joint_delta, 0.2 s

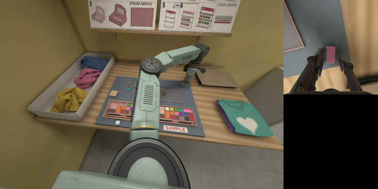R joints -9 99 96 64 79 89 50, 819 -255 847, -1 0 -100, 97 -25 0, 38. Torso joints 618. Base. Camera 233 10 1344, 64 8 -76, 13 -99 0

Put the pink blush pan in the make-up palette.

R499496504505506492493500 B500500500
